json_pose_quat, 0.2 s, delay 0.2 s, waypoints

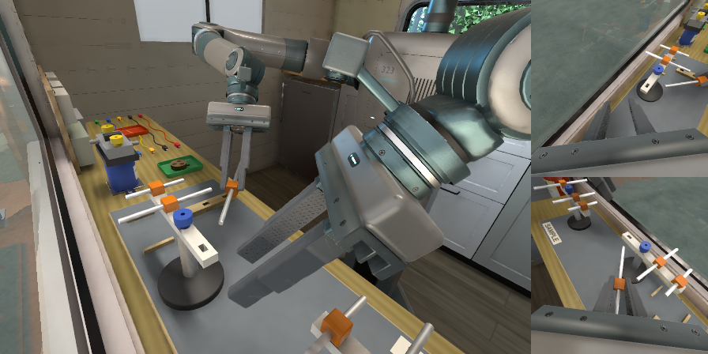R 611 -105 164, 47 44 -76, 69 -73 1, 23. L 754 120 222, 44 -47 -77, -73 -69 0, 43. Base. Camera 872 259 436, -61 -62 -49, -73 68 5
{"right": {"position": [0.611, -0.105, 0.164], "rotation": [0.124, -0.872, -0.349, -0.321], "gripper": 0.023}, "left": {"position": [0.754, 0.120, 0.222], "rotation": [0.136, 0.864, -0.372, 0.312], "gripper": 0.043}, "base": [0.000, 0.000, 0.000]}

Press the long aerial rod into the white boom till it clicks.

{"right": {"position": [0.651, -0.056, 0.182], "rotation": [0.072, -0.917, -0.198, -0.338], "gripper": 0.000}, "left": {"position": [0.754, 0.119, 0.222]}}
